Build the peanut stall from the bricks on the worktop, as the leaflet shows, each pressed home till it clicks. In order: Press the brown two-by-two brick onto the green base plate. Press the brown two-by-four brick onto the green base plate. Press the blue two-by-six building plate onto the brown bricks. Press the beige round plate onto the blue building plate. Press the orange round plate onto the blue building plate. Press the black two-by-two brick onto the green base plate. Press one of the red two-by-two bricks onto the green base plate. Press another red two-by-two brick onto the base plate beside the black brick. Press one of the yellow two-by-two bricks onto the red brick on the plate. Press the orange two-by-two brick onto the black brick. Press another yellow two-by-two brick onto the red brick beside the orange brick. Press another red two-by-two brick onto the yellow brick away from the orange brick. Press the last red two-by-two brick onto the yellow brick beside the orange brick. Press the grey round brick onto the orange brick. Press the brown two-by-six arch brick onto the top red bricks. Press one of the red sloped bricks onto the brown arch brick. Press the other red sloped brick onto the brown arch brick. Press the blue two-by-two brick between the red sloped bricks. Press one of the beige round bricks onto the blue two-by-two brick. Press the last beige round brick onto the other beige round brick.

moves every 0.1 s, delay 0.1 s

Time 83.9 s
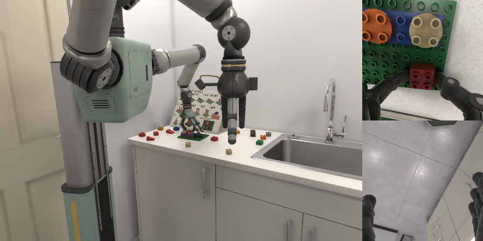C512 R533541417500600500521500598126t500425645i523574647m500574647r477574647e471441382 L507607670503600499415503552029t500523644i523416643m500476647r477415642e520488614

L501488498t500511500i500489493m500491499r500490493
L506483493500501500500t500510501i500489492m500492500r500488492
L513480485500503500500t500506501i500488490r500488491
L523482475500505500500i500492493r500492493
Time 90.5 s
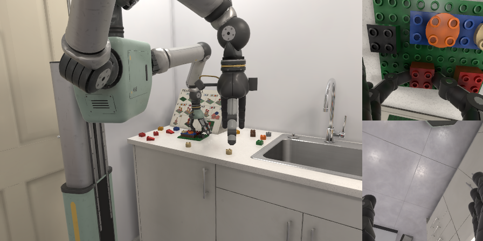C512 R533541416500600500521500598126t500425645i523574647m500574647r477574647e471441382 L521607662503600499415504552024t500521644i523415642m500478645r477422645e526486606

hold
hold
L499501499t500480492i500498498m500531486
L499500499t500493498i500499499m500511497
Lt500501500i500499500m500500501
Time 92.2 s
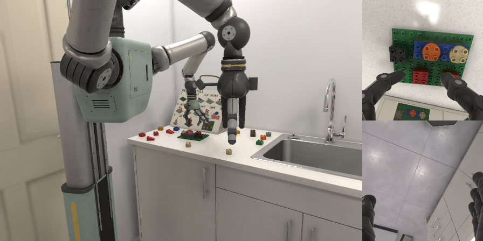C512 R533541416500600500521500598126t500425645i523574647m500574647r477574647e471441381 L514590651504600498415504552048t500534644i523401632m500468646r477401632e531474595

hold
hold
L499499500
hold
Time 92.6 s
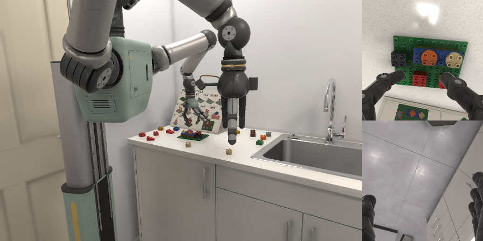C512 R533541417500600500521500598126t500425645i523574647m500574647r477574647e471440381 L512588649503600498415504552048t500534645i523397629m500468646r477398629e531473594

B506502505
B516505515
B528510525
B537513533
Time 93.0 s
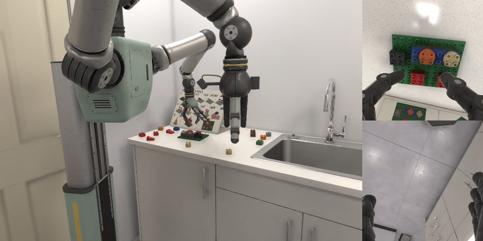C512 R536541418501600500519500598126t500425645i523574647m500574647r477574647e476441383 L511587651504600498413504550048t500534645i523397629m500468646r477398629e532473596

B545516539
B548518543
B550519545
B547517543
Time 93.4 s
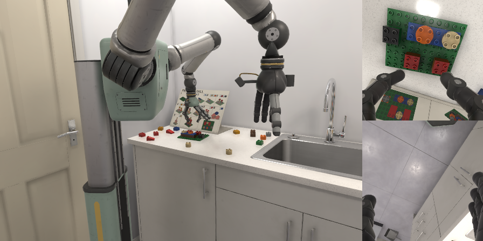C512 R566542435500600500508500600126t500425645i523574647m500574647r477574647e509441392 L514588663503600499408504540048t500534645i523397629m500468646r477398629e540473610

B544516540
B536513533
B527510525
B517506515
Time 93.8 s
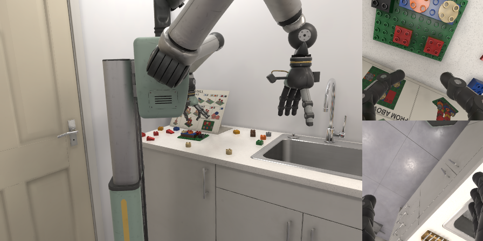C512 R592541455500600500496500600126t500425645i523574647m500574647r477574647e540440405 L514588675503600499404504529048t500534645i523397629m500468646r477398629e545473626

hold
hold
hold
hold
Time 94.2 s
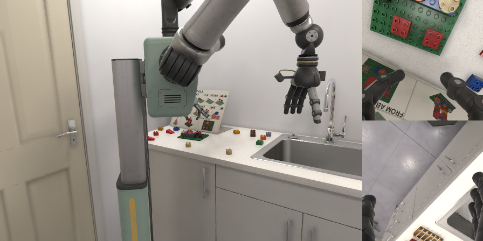C512 R597541460500600500493500600126t500425645i523574647m500574647r477574647e546440408 L513588678504600499404504526048t500534645i523397629m500468646r477398629e546472629

hold
hold
hold
hold
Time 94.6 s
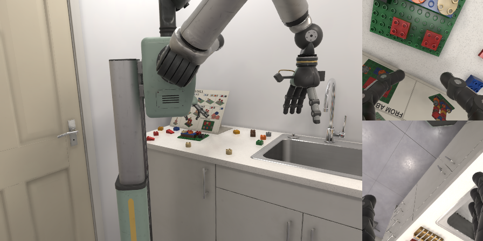C512 R597541459500600500493500600126t500425645i523574647m500574647r477574647e547441409 L513588678504600499404504526048t500534645i523397629m500468646r477398629e546473629

hold
hold
L487501505
L475504512
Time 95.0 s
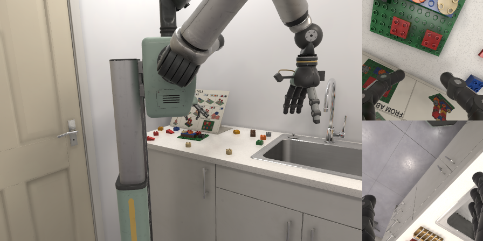C512 R596541459500600500493500600126t500425645i523574647m500574647r477574647e547440408 L513588677504600499404504526048t500534645i523397629m500468646r477398629e546473629

L464506517
L457507520
L455507521
L456507520
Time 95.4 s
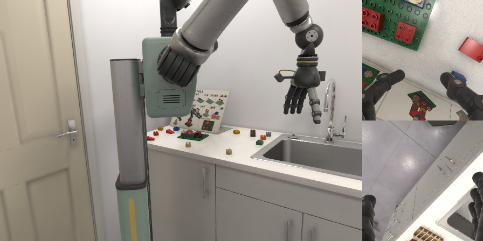C512 R597541460500600500493500600126t500425645i523574647m500574647r477574647e547440408 L499591685503600499404504526048t500534645i523397629m500468646r477398629e537477639

L455507520
L457507520
L457508521
L456509521
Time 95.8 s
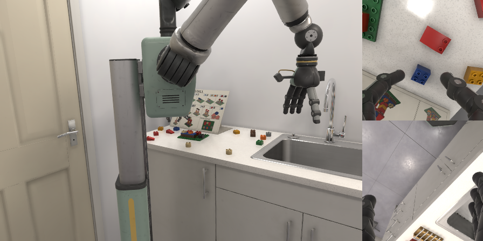C512 R597541459500600500493500600126t500425645i523574647m500574647r477574647e547441408 L480594694504600498404504526048t500534645i523397629m500468646r477398629e521483648

L456510520
L458512519
L468512514
L480510508
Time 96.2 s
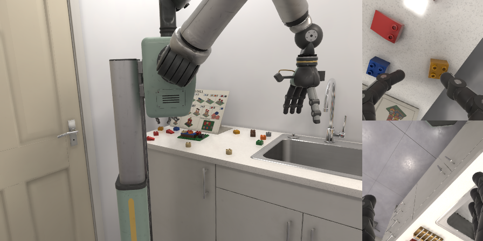C512 R597541460500600500493500600126t500425645i523574647m500574647r477574647e547441408 L462599703504600498404504526048t500534645i523397629m500468646r477398629e501491655

L491505503501500501500
hold
L500499499
hold
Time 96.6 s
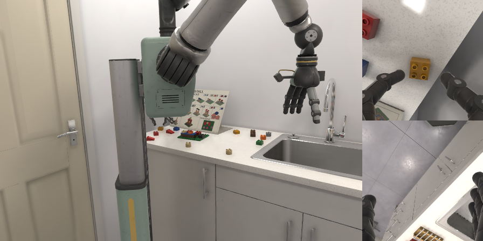C512 R597541459500600500493500600126t500425645i523574647m500574647r477574647e547441409 L456602706503600499404503526048t500534645i523397629m500468646r477398629e495494655

hold
hold
hold
L499499499
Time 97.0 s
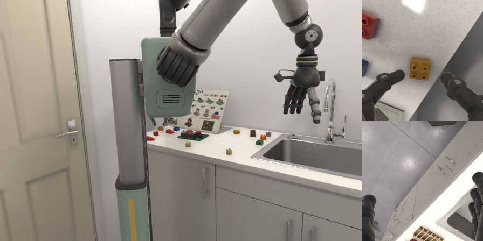C512 R597541459500600500493500600126t500425645i523574647m500574647r477574647e547441409 L456602706503600499404503526048t500534645i523397629m500468646r477398629e495494655

hold
L499499499
hold
hold
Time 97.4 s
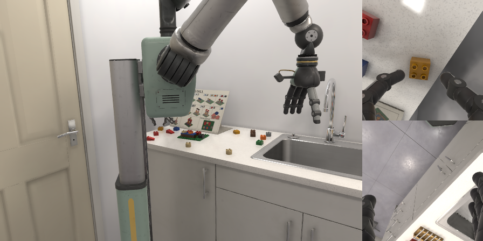C512 R597541459500600500493500600126t500425645i523574647m500574647r477574647e547441409 L456602706503600499404503526048t500534645i523397629m500468646r477398629e495494655

L502506500501503500500t500496500m500503501
L505513501501505500500t500494500m500504501
L503513500m500505500
L500510499t500494500m500506500
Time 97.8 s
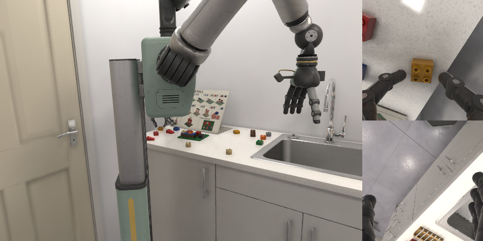C512 R597541459500600500493500600126t500425645i523574647m500574647r477574647e547441409 L458606707503600499405503530042t500530645i523397629m500471647r477398629e495495656

L499506499t500494500m500506500
L499502499t500494500m500505500
Lt500494500m500506500
Lt500494500m500506500
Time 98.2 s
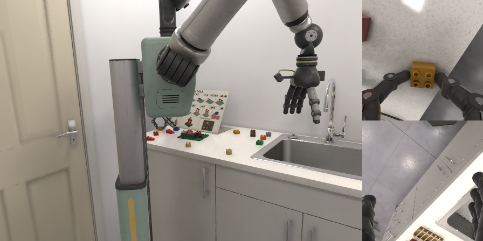C512 R597541459500600500493500600126t500425645i523574647m500574647r477574647e547441409 L458609707503600499405503530030t500524645i523397629m500477647r477398629e494496656

Lt500494498m500509497
Lt500484493i500503503m500525489r500503502
L500498498t500475488i500506505m500538480r500506505
L506490493500501499500t500472486i500508506m500540477r500506505
